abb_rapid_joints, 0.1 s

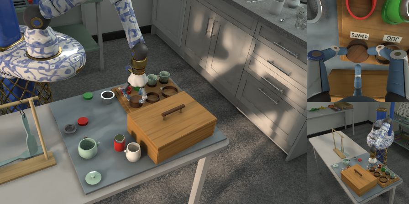R joints -40 58 -38 103 52 40 -58, 511 82 71, -2 -2 -100, 87 49 -3, 54, tips 0 -36 138, 31 16 137, -29 17 138. Torso joints 590. Base. Camera 997 -916 979, -28 71 -64, 91 42 6
MoveAbsJ [-39.6,57.7,-38.2,102.6,51.7,40.3,-57.5], vmax, fine, tool0;
g_MoveTo 53.8;
Set_thumb [0.0,-36.3,138.5];
Set_index [30.8,16.0,137.2];
Set_middle [-29.1,16.9,137.8];
Set_torso [589.9];
Set_base [0.0,0.0,0.0];

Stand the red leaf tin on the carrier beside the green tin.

MoveAbsJ [-41.0,54.5,-40.4,103.4,49.0,42.7,-55.8], vmax, fine, tool0;
g_MoveTo 54.8;
Set_thumb [0.0,-36.4,137.5];
Set_index [30.4,17.0,137.0];
Set_middle [-30.1,17.9,136.7];
Set_base [0.0,0.1,0.0];
